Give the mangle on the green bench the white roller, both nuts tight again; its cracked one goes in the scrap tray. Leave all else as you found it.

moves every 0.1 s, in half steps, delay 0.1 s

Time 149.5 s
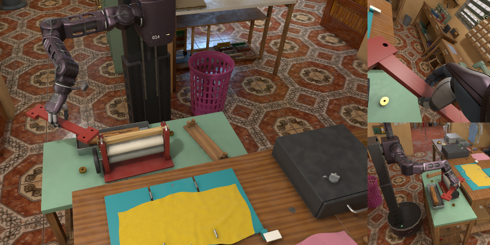C542 R394704476500600500458500409026t512520605i520558605m506558605r491536547l482535543e370653556

R616498511500460500500
R618498513500458500500
R614498513500460500500e525528467
R616496513500460500500
R616496511500460500500
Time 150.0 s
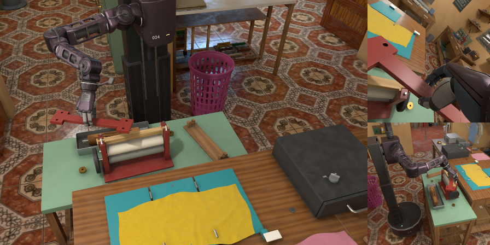C542 R423704479500600500492500400026t512520605i520558605m506558605r491536547l482535543e376661549

R616498513502460500500
R614496511500460498500
R610498511500462498500
R584512510500470500500
R556526510500480500500
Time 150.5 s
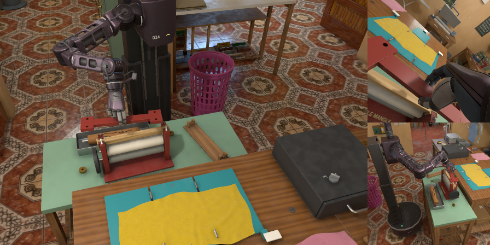C542 R451705482500600500525500403026t512520605i520558605m506558605r491536547l482535543e388670539

R526532507500490500500
R508528504
R500514504
R500504504
hold
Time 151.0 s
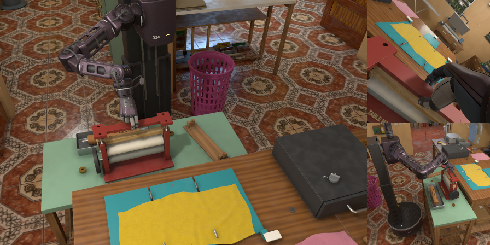C542 R455711483499600501531501405026t512520605i520558605m506558605r491536547l482535543e389673539

hold
hold
R500500504
R502506504500502498500
R502512504
R502514504
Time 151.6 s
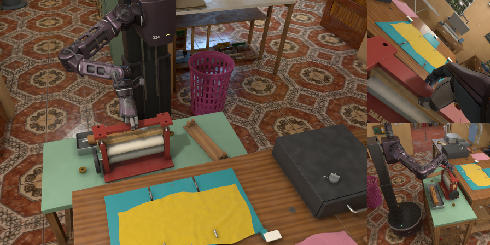C542 R455713483500600501531501405026t512520605i520558605m506558605r491536547l482535543e389673539

hold
hold
hold
hold
hold
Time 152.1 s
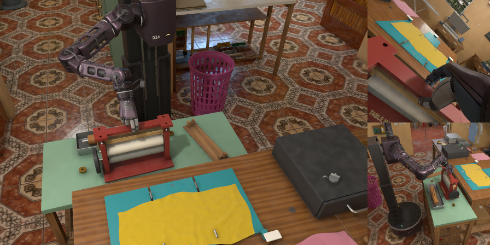C542 R455715483501600501530501405026t512520605i520558605m506558605r491536547l482535543e389674539

R502510502498500502500
R502524502
R502528504
R500522502t502522493i499489497m499489496
R500512502t500508498i500496499m499496499
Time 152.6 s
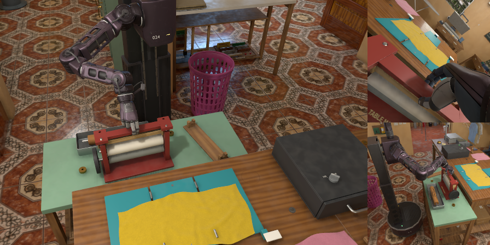C542 R455720483500600500531500405026t512519605i520558605m506558605r491536547l482535543e389676540

Rt500499500i500501500m500501500
R502496504t500497500i500503500m500503500
Rt500496500i500505500m501505500
Rt501491499i499510499m500510499r500500503l500499503
Rt500493500i500507500m500507500r500499503
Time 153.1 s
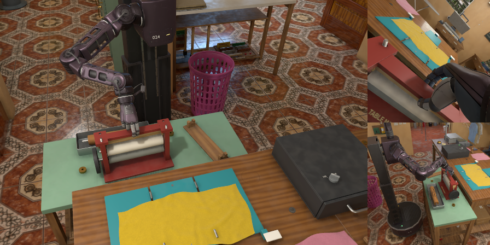C542 R455720483500600500530500405035t512515605i520562606m506563606r491536547l482535543e389676540

Rt500496500i500504500m499503500r500498506l501498505
Rr500500504l500499502
Rt500501500i500499500r500500503
Rr500500502l500500501
Rr500499503
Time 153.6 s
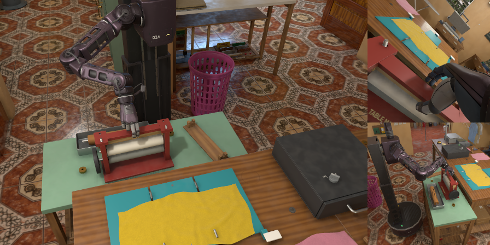C542 R455720483500600500530500405045t512510604i520568605m505568605r491534554l481533548e389676540

Rr500500502
Rr500500501l501500501
R502488502l501500501
R502466502
R502444502l500500501
R502432502
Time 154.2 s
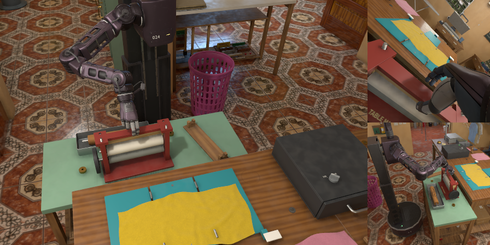C542 R455715483500600500530500405045t512510604i520568605m505567605r491534555l482533549e389674539

R480444497
R444470490
R412490483
R395498481
R393500481
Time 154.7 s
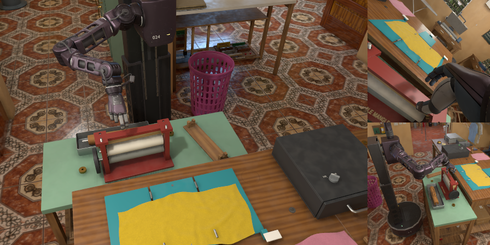C542 R440708480500600500531500405045t512510604i520568605m505567605r491534555l482533549e381666545

R391498481
R395504481500502500500
R397516481
R406542483
R426568486
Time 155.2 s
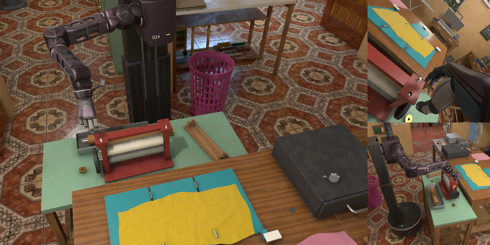C542 R414711475500600500530500405045t512510604i520568605m505567605r491534555l482533549e372657553

R448590490
R464602493
R472606495
R474608495
R474608497e522550485
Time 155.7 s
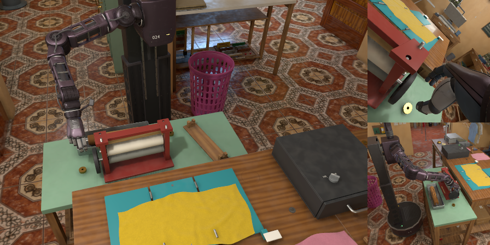C542 R404736472500600500530500405045t512510604i520568605m505567605r491534555l482533549e375666552

R476606497498500500500
R478594495
R480580497
R488550500
R496524502
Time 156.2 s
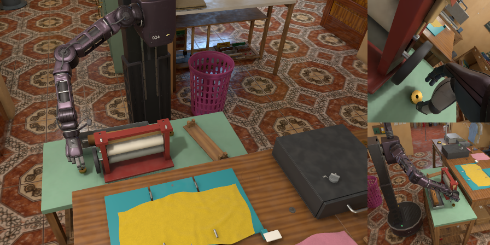C542 R398758471501600500530500405045t512510604i520568605m505567605r491534555l482533549e381678549

hold
hold
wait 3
R504496500
hold
hold
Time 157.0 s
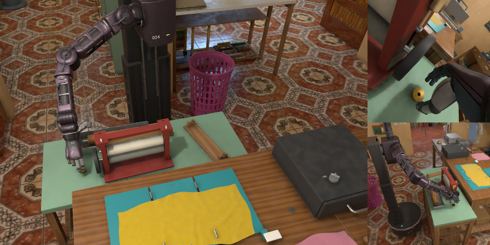C542 R398759471500600500530499405045t512510604i520568605m505567605r491534555l482533549e382679549

hold
R504518502
R504536504
R504544504
R502536502
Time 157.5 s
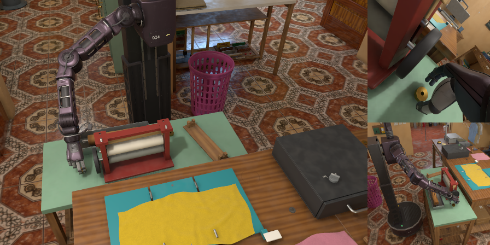C542 R398764471500600500530500405045t512510604i520568605m505567605r491534555l482533549e384684548

R502522502
hold
hold
Rt500505500i500495500m500495500
hold
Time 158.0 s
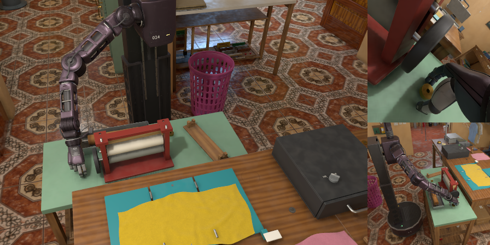C542 R398767471500600500530500405043t512511604i520567605m505567605r491534555l482533549e386686548

R502496500502502500500t500505500i500495500m500495500
Rt500504500i500495500m500495500
R502498502500500500500t500504500i500495500m500495500
Rt500504500i500495500m500495500
Rt500504500i500495500m500494500
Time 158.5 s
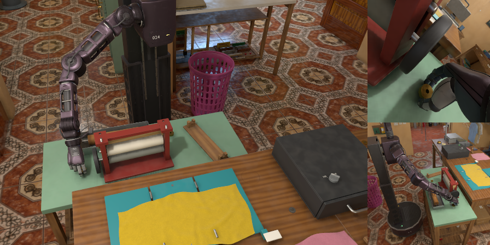C542 R398767471500600500530500404029t513518605i520558605m505559606r491534555l482533549e386686548

Rt500499500i500495500m500499500
Ri500494500
Rt501509498i499497499m500496498
Rt502519496i499495498m500491497r500500497l501500498
Rt502517497m500493498
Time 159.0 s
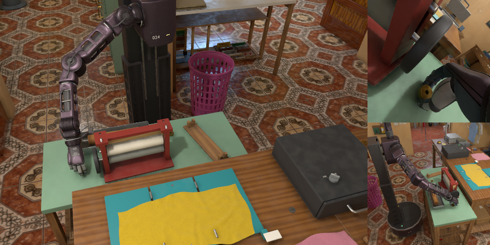C542 R398767471500600500530500404025t513518604i520556606m505556605r491534555l482533549e386686548

Rt501516497i499494498m500493498
Rt501516496i499492498m500492497r500500498l500500498
Rr500500498
Rr500500498l500500498
Rr500500498l500501498
hold
R502482500r500501498l500501498
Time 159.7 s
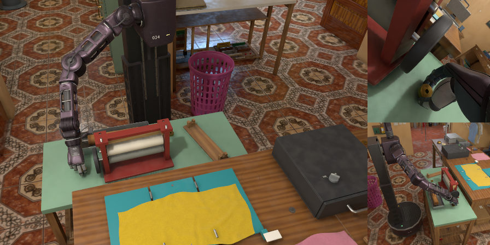C542 R398767471500600500530500404024t513519605i520556605m505557605r492534550l482534545e386686548

R502454500
R506424500500496500500
R514406502500490500500r500501498l500501499
R520394501500484500500t501518495i498491497m499491497
R524390501500480500500t502520494i498490497m499490496
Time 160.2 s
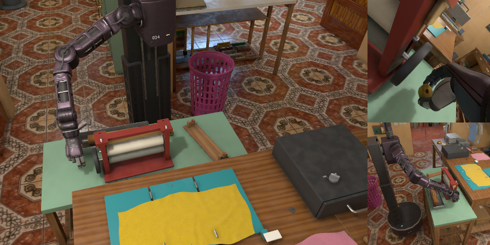C542 R400750471500600500535500406024t513519605i520556605m505557605r492535548l481535543e379674549

R524386499500478500500t502522493i498489497m500489496r500501499
R526384501500476500500m500489496
R526384499500476500500
R528386499500474500500
R532394497502472500500
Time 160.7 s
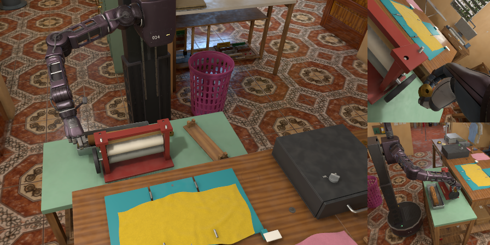C542 R406722470500600500553500415024t513520604i520556606m505556605r492536547l481536543e374662551

R540408495502470498500
R544436495500466498500e517500478
R540464497500464500500
R536484497500460500500
R536494497500460500500
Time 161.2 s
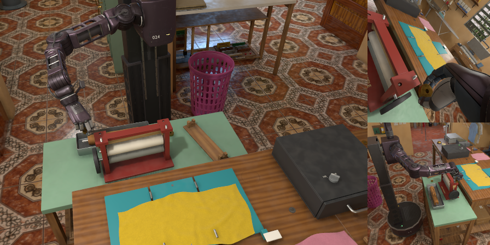C542 R415707469500600500575500434024t513520604i520556606m505556605r492536547l481536543e378663546

R540496495500460500500
R540496497500462500500
R542496497500462500500
R540498497500464500500
R530508499500472500500e533506471
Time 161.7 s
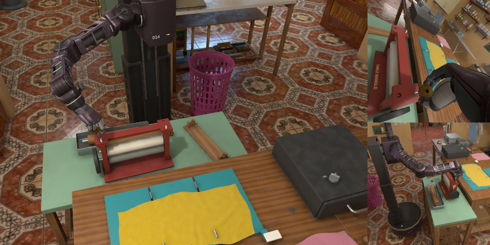C542 R425707468500600500593500463024t513520604i520556606m505557605r492536547l481536543e388667538

R516524500500486500500e516502486
R504528502
hold
R500504502
hold
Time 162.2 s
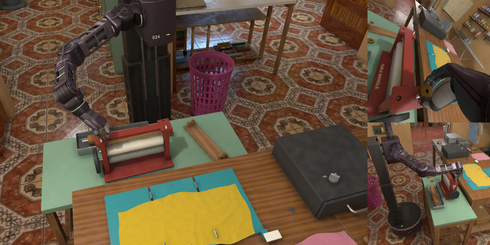C542 R426711468500600500595500469024t513520604i520556606m505557605r492536547l481536543e390668537

hold
Rt501521493i499488496
hold
R500498504
hold
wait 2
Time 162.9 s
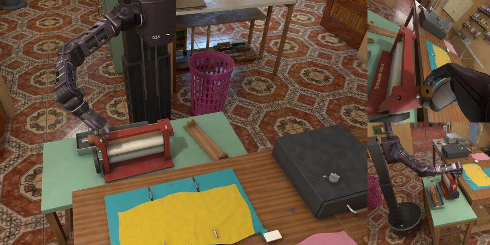C542 R426711468500600500595500469024t512520604i521556605m505556605r492536547l481536543e390668537

R500506504500498500500
R498510504
R500512504498498500500
R502508502
R502508502
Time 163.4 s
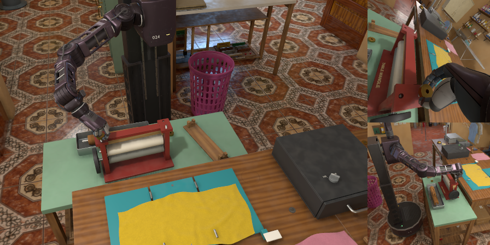C542 R426714468500600500595500470024t512520604i521556605m505556605r492536547l481536543e390669537

R502506502
R500504502
hold
Rt503521494
hold
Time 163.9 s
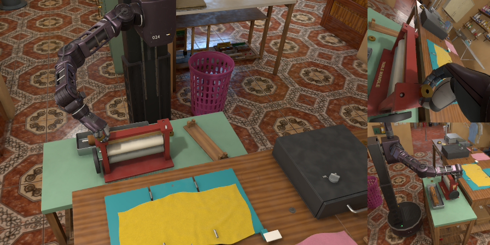C542 R426715468500600500595500470024t512520604i521556605m505556605r492536547l481536543e390669537

hold
R502502504
R502506504500508502500
R500506502500544502500
R500502502502584502500
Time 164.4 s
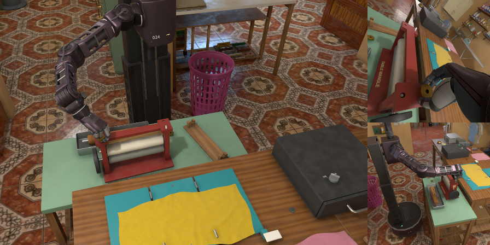C542 R426716468499600500592501460024t512520604i521555605m505556605r492536547l481536543e388669539

R498500506500604500500
R500500506500602500500
R500498504498578498500t502511498i499494499m500494498
R502498504498544498500t501499500i500499500m500499500
Rt501497500i500502500m500501500
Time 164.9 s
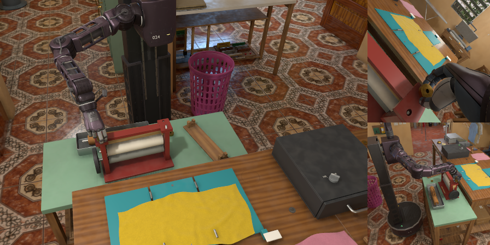C542 R426716468500600500544500410025t511520604i521557606m505557606r492536547l481536543e380665545

Rt501496500i500504500m500503500
Rt501490500i500510500m500509500r500500501l500500501
Rt501492500i499511500m500511499r500497503l501498504
Rt501495500i499507500m500508499r500498505l500499503
Rm500502500r500499503l501498504
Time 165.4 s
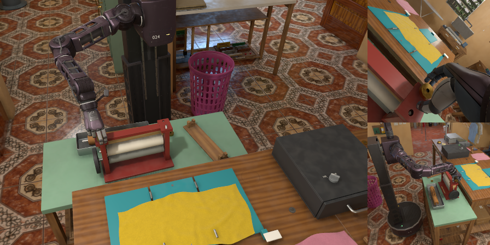C542 R426716468500600500543500410045t512511604i520568606m505569605r492534550l482534546e380665545

Rr500500502l500500503
Rr500501503l500500501
Rl500500501
Rr500500503l500500501
Rt500501500
